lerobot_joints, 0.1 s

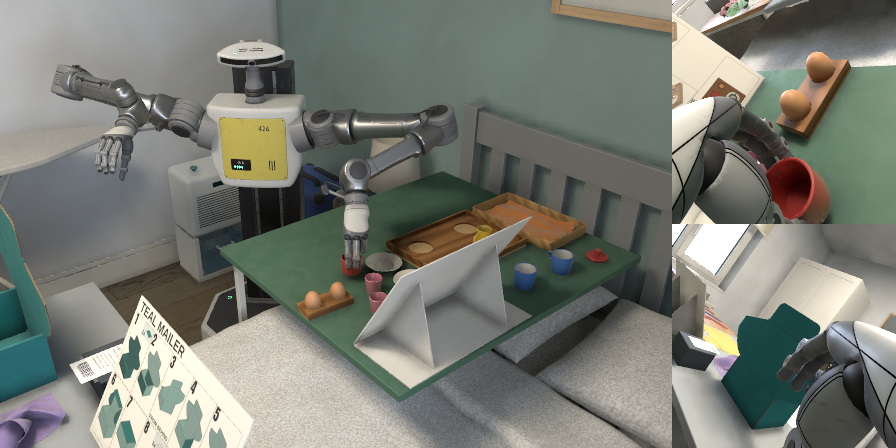R joints 144 109 -117 144 -128 61 -102, 497 -303 262, 58 -1 -81, 81 -2 58, 69, tips 12 8 134, 25 94 136, 7 93 135, -11 94 131. L joints 70 91 -79 134 50 -61 81, 575 355 59, 0 0 -100, -99 -12 0, 49, tips 13 -16 134, 25 -81 135, 7 -81 135, -11 -47 60. Torso joints 555. Base. Camera 2108 469 978, -88 -9 -47, -10 100 -1
{"right_j1.pos": 143.9, "right_j2.pos": 108.7, "right_j3.pos": -117.4, "right_j4.pos": 144.0, "right_j5.pos": -128.2, "right_j6.pos": 60.9, "right_j7.pos": -101.8, "right_grip.pos": 67, "right_thumb_x.pos": 11.6, "right_thumb_y.pos": 8.2, "right_thumb_z.pos": 134.0, "right_index_x.pos": 24.8, "right_index_y.pos": 93.9, "right_index_z.pos": 135.6, "right_middle_x.pos": 6.6, "right_middle_y.pos": 93.4, "right_middle_z.pos": 135.5, "right_ring_x.pos": -11.3, "right_ring_y.pos": 94.1, "right_ring_z.pos": 131.4, "left_j1.pos": 69.5, "left_j2.pos": 91.3, "left_j3.pos": -78.9, "left_j4.pos": 133.9, "left_j5.pos": 50.4, "left_j6.pos": -61.4, "left_j7.pos": 80.5, "left_grip.pos": 48, "left_thumb_x.pos": 12.9, "left_thumb_y.pos": -15.6, "left_thumb_z.pos": 133.9, "left_index_x.pos": 25.5, "left_index_y.pos": -81.2, "left_index_z.pos": 135.3, "left_middle_x.pos": 7.1, "left_middle_y.pos": -81.2, "left_middle_z.pos": 135.1, "left_ring_x.pos": -10.6, "left_ring_y.pos": -46.7, "left_ring_z.pos": 60.4, "t1.pos": 554.7, "forward.pos": 0.0, "left.pos": 0.0, "turn_left.pos": 0.0}

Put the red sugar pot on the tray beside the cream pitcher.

{"right_j1.pos": 144.0, "right_j2.pos": 108.7, "right_j3.pos": -117.3, "right_j4.pos": 144.1, "right_j5.pos": -128.2, "right_j6.pos": 61.0, "right_j7.pos": -101.8, "right_grip.pos": 67, "right_thumb_x.pos": 12.1, "right_thumb_y.pos": 8.5, "right_thumb_z.pos": 134.5, "right_index_x.pos": 24.8, "right_index_y.pos": 94.1, "right_index_z.pos": 135.6, "right_middle_x.pos": 6.6, "right_middle_y.pos": 93.6, "right_middle_z.pos": 135.5, "right_ring_x.pos": -11.3, "right_ring_y.pos": 93.9, "right_ring_z.pos": 131.4, "left_j1.pos": 71.1, "left_j2.pos": 94.5, "left_j3.pos": -77.6, "left_j4.pos": 134.2, "left_j5.pos": 54.8, "left_j6.pos": -61.2, "left_j7.pos": 77.6, "left_grip.pos": 33, "left_thumb_x.pos": 13.7, "left_thumb_y.pos": -27.8, "left_thumb_z.pos": 132.1, "left_index_x.pos": 25.4, "left_index_y.pos": -76.1, "left_index_z.pos": 134.7, "left_middle_x.pos": 7.0, "left_middle_y.pos": -74.3, "left_middle_z.pos": 133.3, "left_ring_x.pos": -10.6, "left_ring_y.pos": -46.8, "left_ring_z.pos": 60.4, "t1.pos": 554.7, "forward.pos": 0.0, "left.pos": 0.0, "turn_left.pos": 0.0}
